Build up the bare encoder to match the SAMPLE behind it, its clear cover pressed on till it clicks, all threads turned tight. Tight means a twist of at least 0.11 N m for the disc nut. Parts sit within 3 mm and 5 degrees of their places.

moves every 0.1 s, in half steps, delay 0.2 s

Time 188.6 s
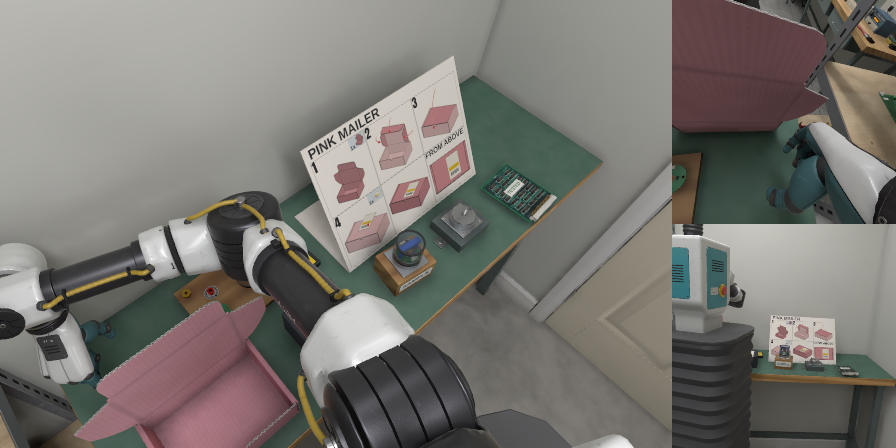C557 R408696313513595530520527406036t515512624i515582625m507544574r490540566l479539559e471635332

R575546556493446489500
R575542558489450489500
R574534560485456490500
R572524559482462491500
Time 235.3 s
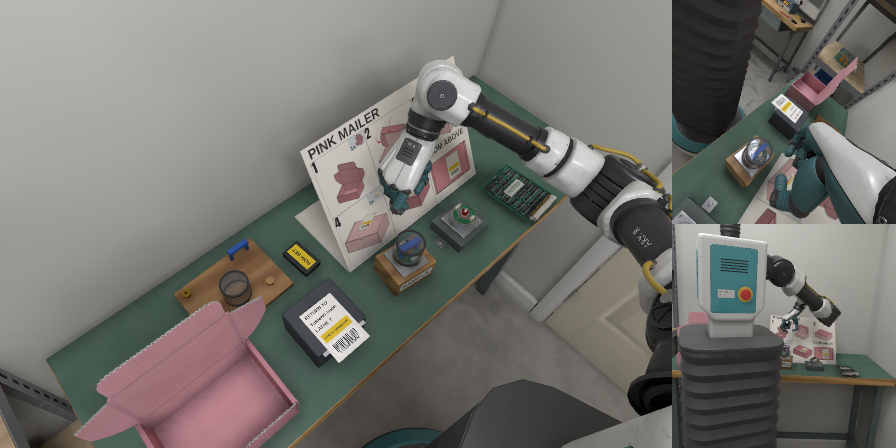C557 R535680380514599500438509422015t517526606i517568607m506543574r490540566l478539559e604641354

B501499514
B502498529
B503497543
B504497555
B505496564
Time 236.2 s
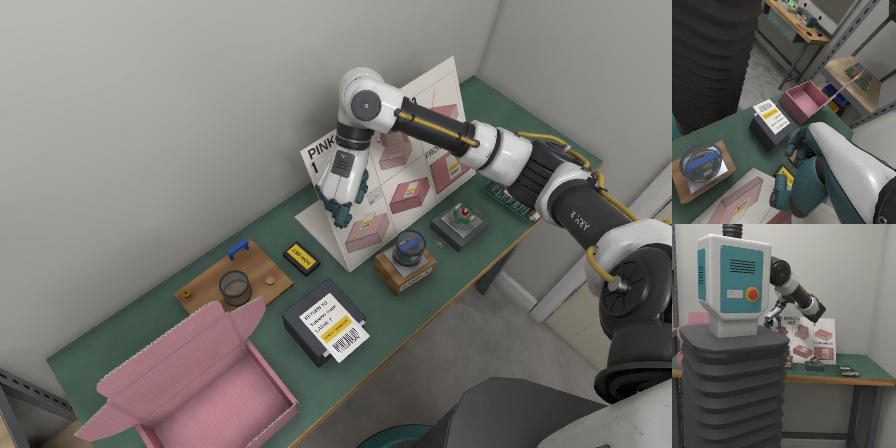C557 R504680373514599503457509410015t517526606i517568607m506543574r490540566l478539559e577641363

B504497560
B503497551
B503498539
B502499524
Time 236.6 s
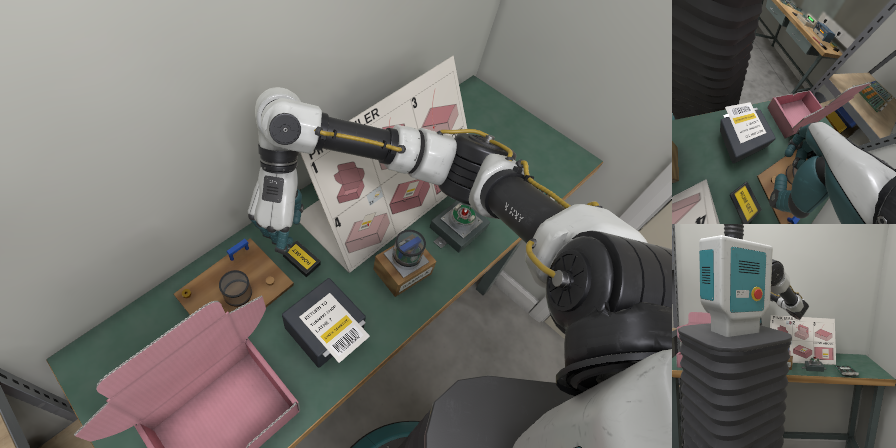C557 R480681362513599506474509404015t517526606i517568607m506543574r490540566l478539559e551641366

hold
hold
R503496499 B500500500
R494502498499502502500
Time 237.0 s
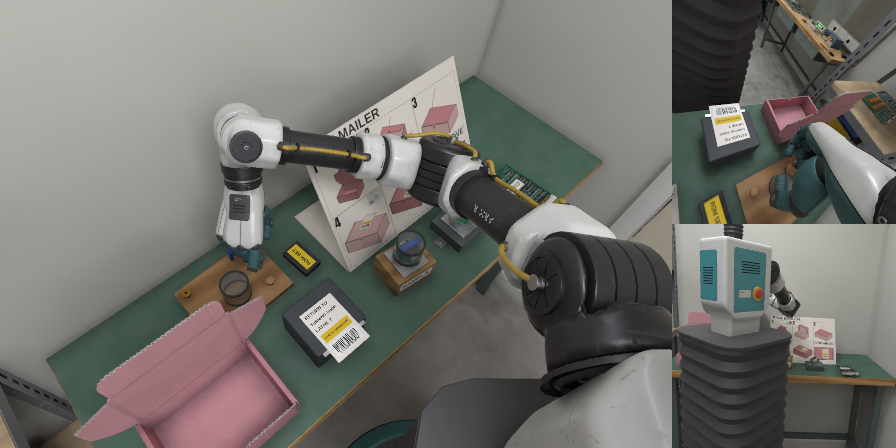C557 R468681354512599507484509402015t517526606i517568607m506543574r490540566l478539559e541641365

R484512498500506504500
R470522500502512507500
R458532497501518509500
R445546499500524511500
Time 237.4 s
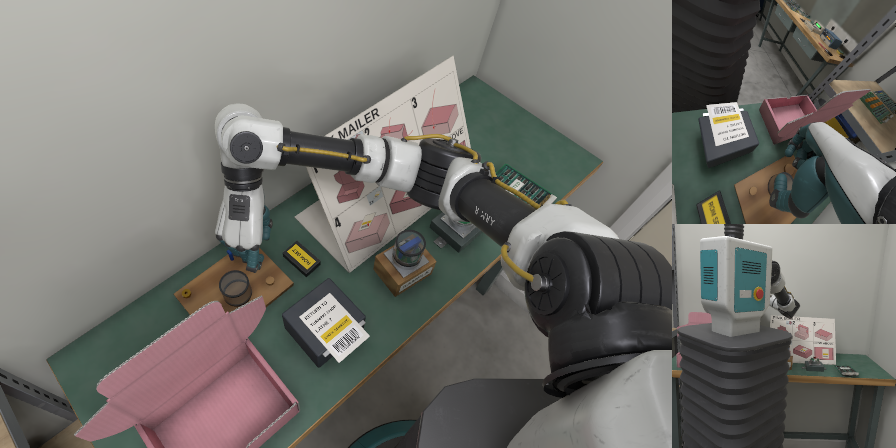C557 R467682354511599507482509402015t517526606i517568607m506543574r490540566l478539559e540642364

R434554499501526513500
R426560498503530516500
R424564497504532517500
R422564497504532517500
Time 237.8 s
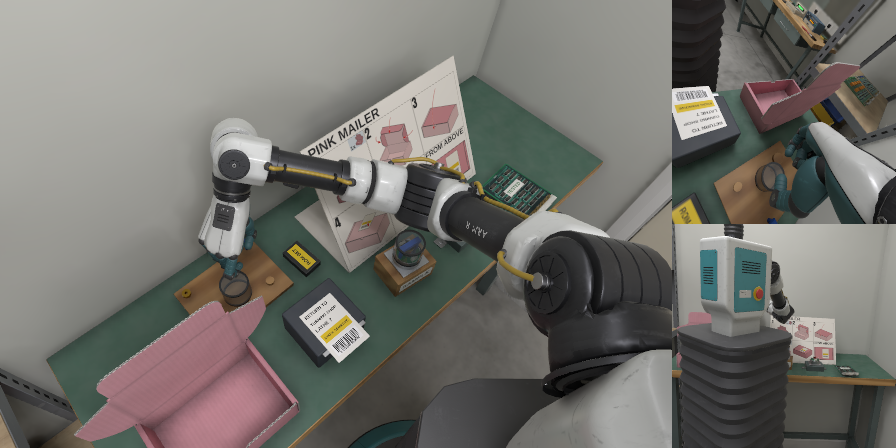C557 R458689354506600506469507405015t517526606i517568607m506543574r490540566l478539559e535650357

R422562497504530517500
R425562495506530517500
R429558495506530517500
R437548496505526515500
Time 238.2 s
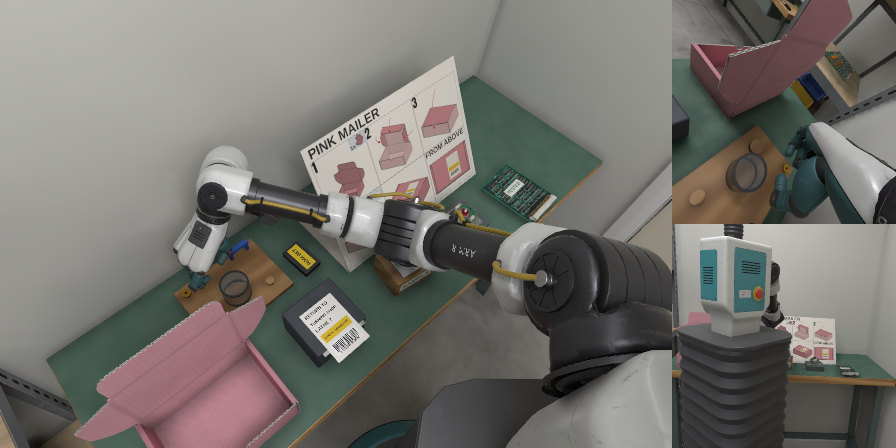C557 R440705354496600507446504416015t517526606i517568607m506543574r490540566l478539559e527657346

R449540498505522510500
R465528498505516508500
R477516498504512506500
R490504498
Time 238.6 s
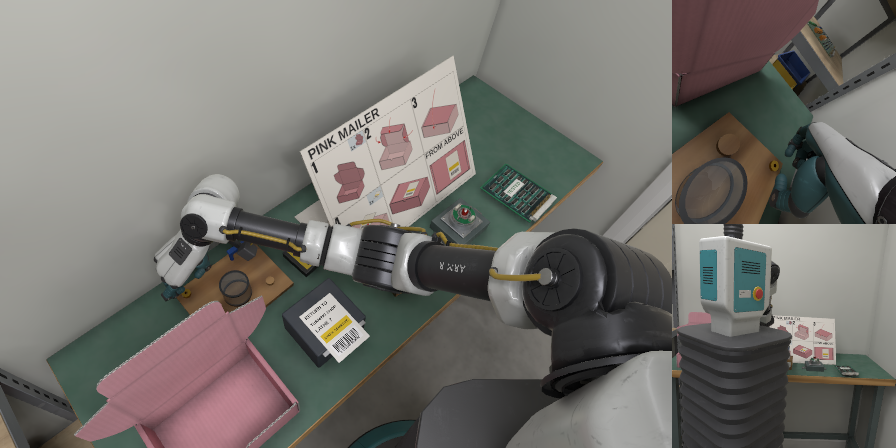C557 R427715353489599511433501426015t517526606i517568607m506543574r490540566l478539559e519660336

R498496499501502503500
hold
hold
hold
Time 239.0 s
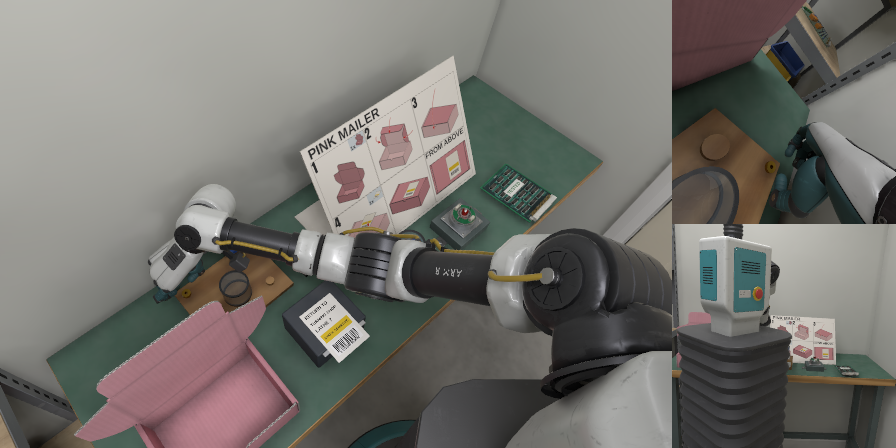C557 R423718353487598514428500431015t517526606i517568607m506543574r490540566l478539559e517660334

hold
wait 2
R501502498
R501510498
R501518498
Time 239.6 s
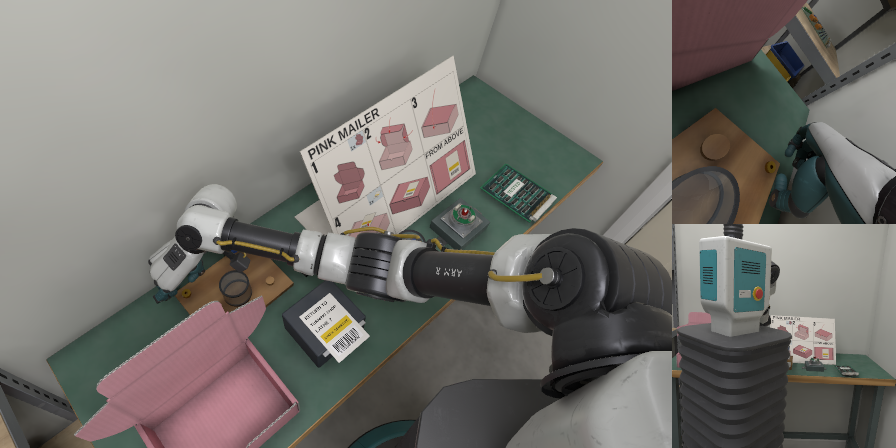C557 R423718353487598514428500431015t517526606i517568607m506543574r490540566l478539559e517660334

R501526498
R501526496
R501522496
R501514498
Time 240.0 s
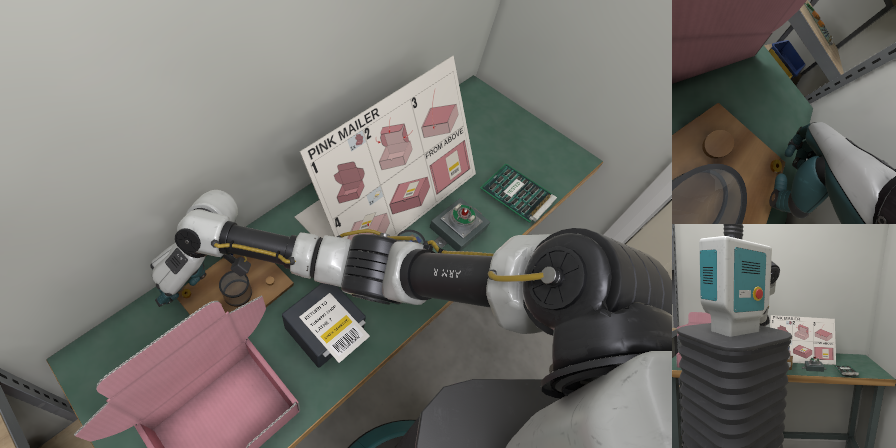C557 R423723353487598514428500431015t517526606i517568607m506543574r490540566l478539559e515660333

R503508499
R503502499
hold
hold
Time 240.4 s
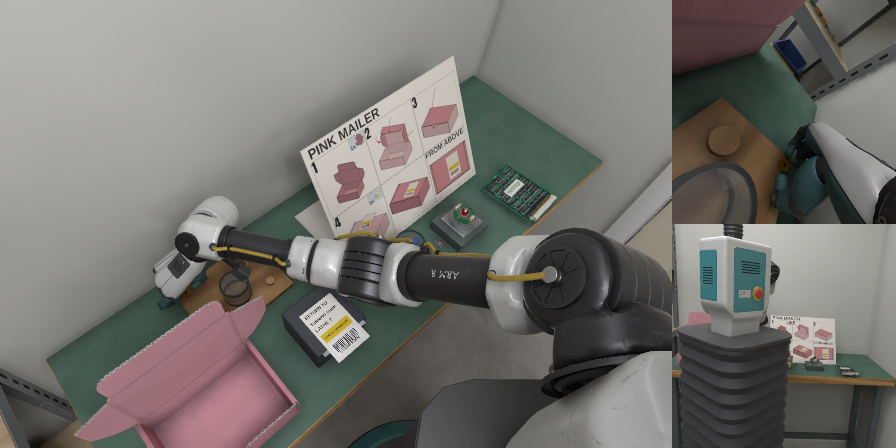C557 R422727353487598514428500431015t517526606i517568607m506543574r490540566l478539559e514659331

hold
Rt501505500i501495500
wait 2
Rt500502500i500495500
hold
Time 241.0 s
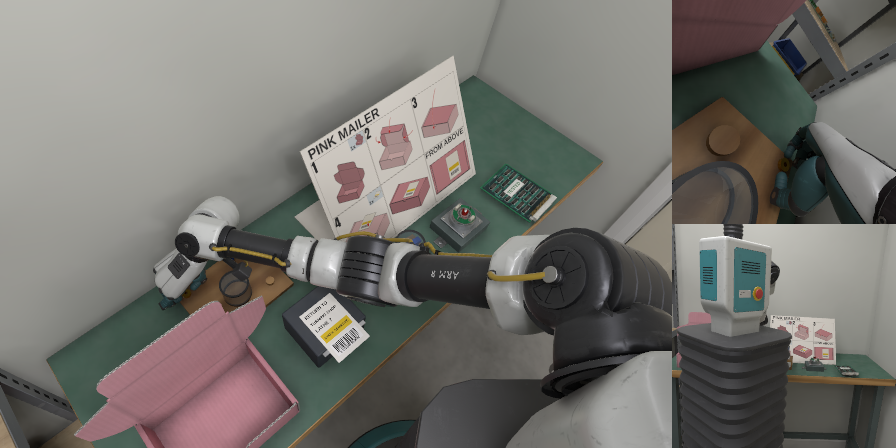C557 R422727353487598514428500431010t517529606i518564608m506543574r490540566l478539559e513659331

Rt500502500i500495500
Rt500499499i500499499
Rt500502498i500498498m500500498r500500498l501500499
Rt501503498i501497498m500500497r500500497l501500497
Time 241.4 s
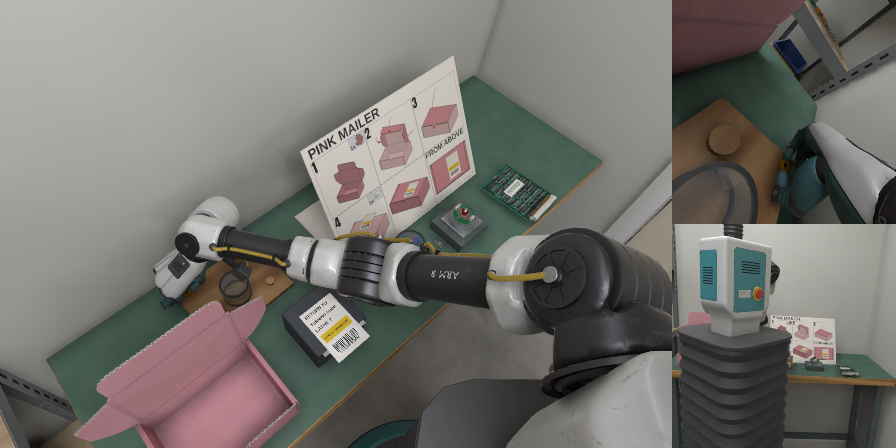C557 R422727353487598514428500431007t517531607i518561608m506543574r490540566l478539559e513659331

Rm500500497
R503492497t501504499i501495499m500500497r500500497l501500497
R503488497t500504499m500500497r500500497
R505480498m500500497l500500498
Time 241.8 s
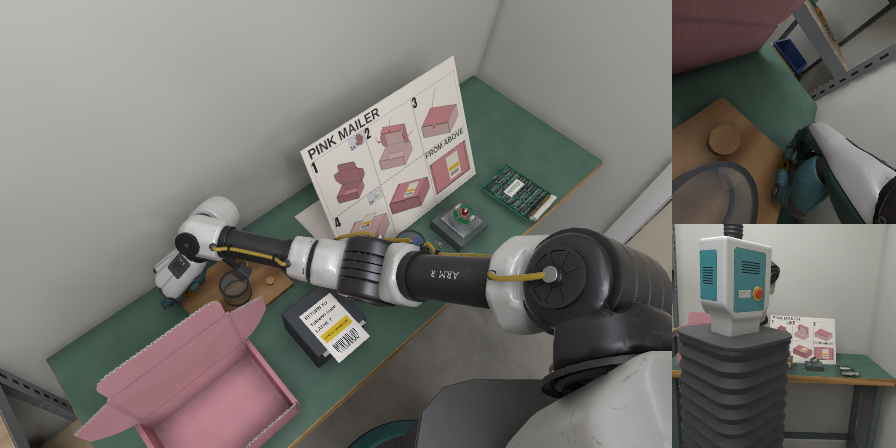C557 R422727353487598514428500431005t518532606i518560607m506543572r490540564l479539557e513659331

R510466497502496501500m500500497r500500497l500500498
R519450494503492499500
R529434490503486497500i501495497m500500497r500501497l500501498
R542424484503482497500
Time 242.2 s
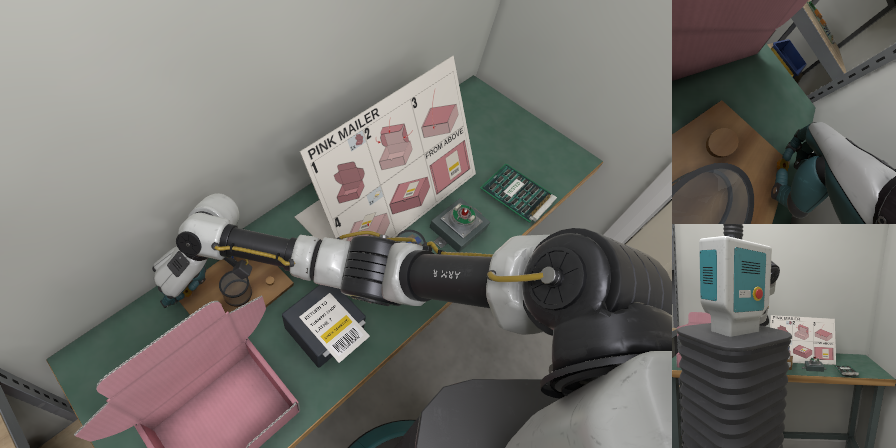C557 R423724353487598514428500430005t518532606i518560608m506544568r490540560l479540554e516660332

R556414480506476496500
R564410477507472494500m500501498r500501498l500501499
R567408476507472494500
R567408474505472491500
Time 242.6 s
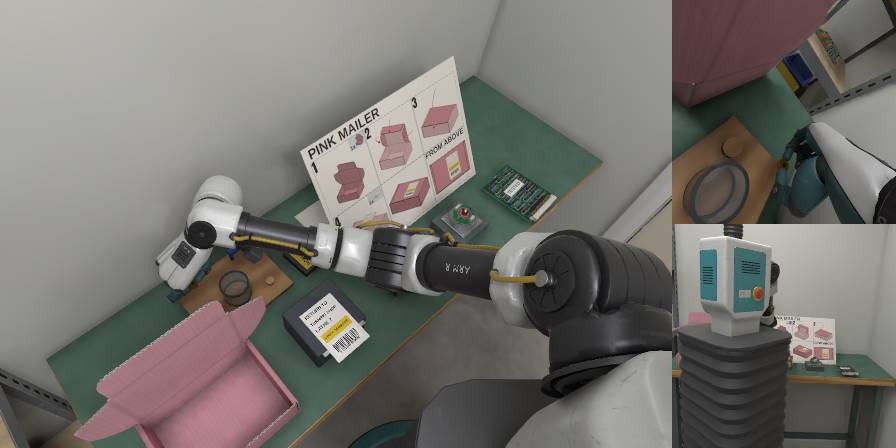C557 R430712351487598515436503424005t518532606i519560608m506544565r490541558l479540552e526662339

R567410474506472489500m500501499r499502499l500501499
R562418478505474491500
R552428481503476491500
R540444485503482493500
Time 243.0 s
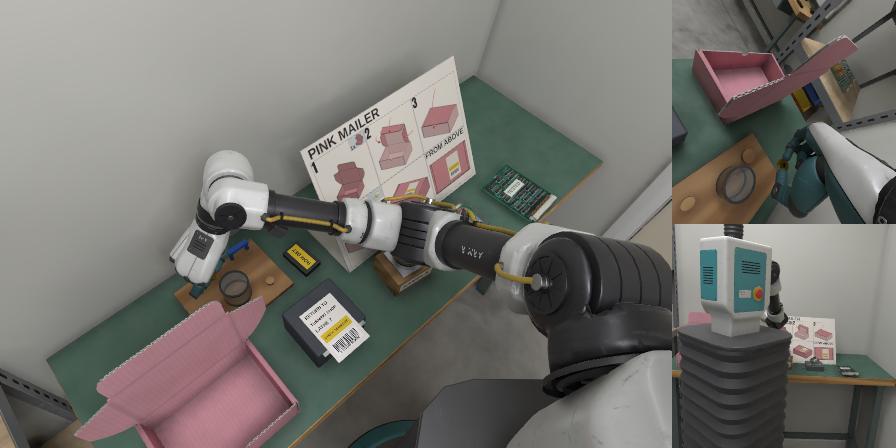C557 R443694347488598518452510413005t518532606i519560608m506545563r490542556l478541551e535658349

R528460489502488494500
R515476493
R506488496499498497500
hold
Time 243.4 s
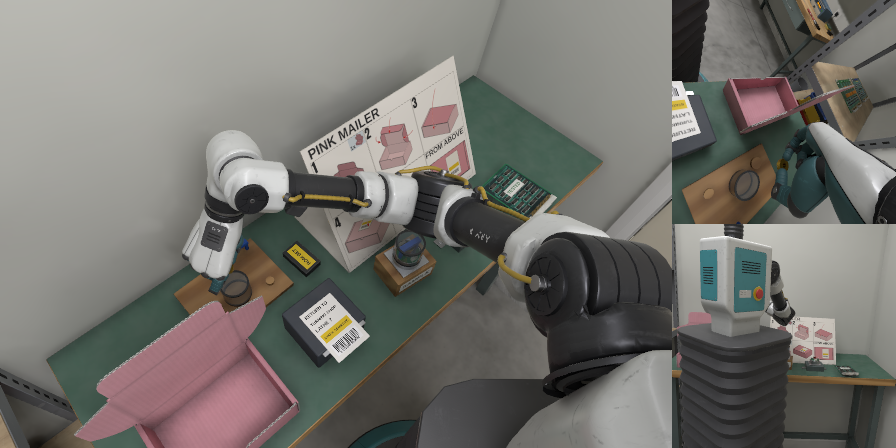C557 R453680344490597520467516407006t518532606i519560608m506545563r490543556l478542551e539651357

hold
R501498498
hold
B500500498
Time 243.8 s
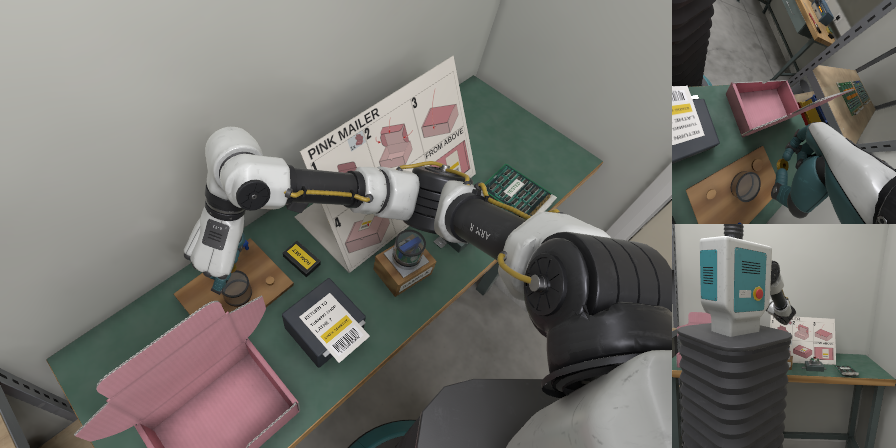C557 R454679343491598519468516407006t518532606i519560608m506545563r490543556l478542551e539650358

B500500491
B500500481
B500500471
B500500461
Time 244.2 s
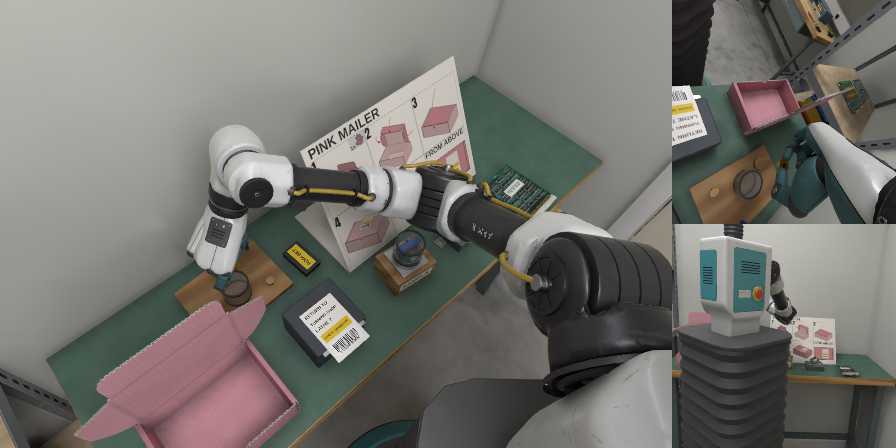C557 R456679345491598520466516407006t518532606i519560608m506545563r490543556l478542551e540650358

B500500452
B500501444
B500501438
B500500432
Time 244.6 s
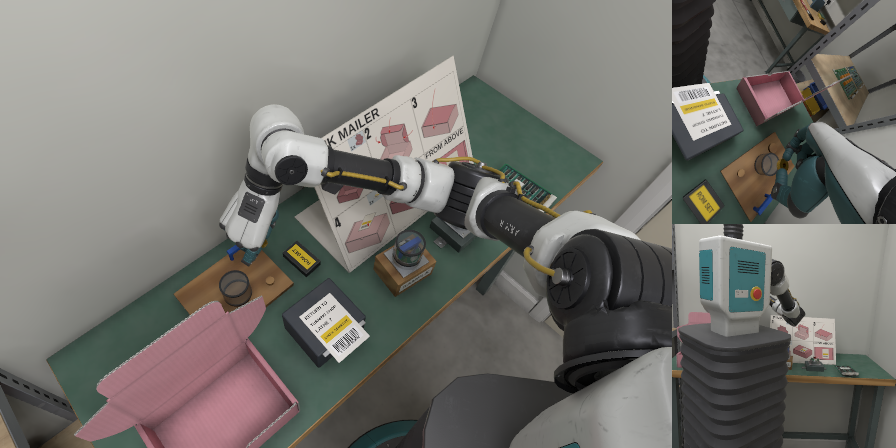C557 R469679358494598521455516412006t518532606i519560608m506545563r490543556l478542551e553650360

B500500426
B500500422
B500501420
B501501419
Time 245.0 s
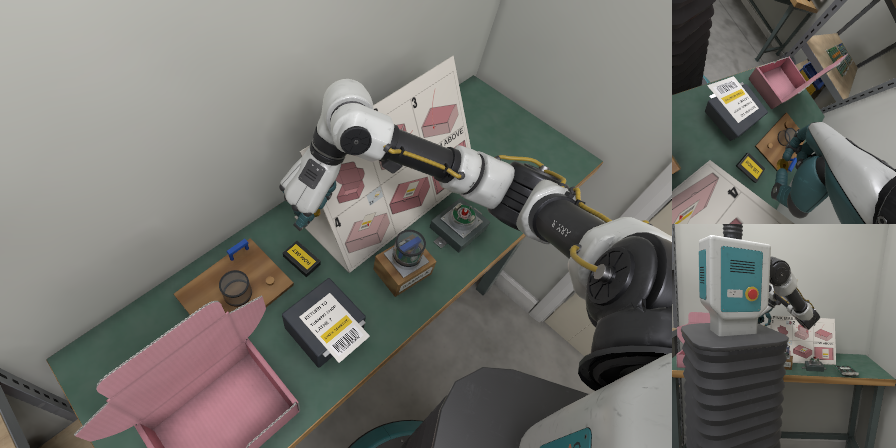C557 R489679372497598521440516422006t518532606i519560608m506545563r490543556l478542551e575650359

B501500420
B500500421
B500500423
B500500428
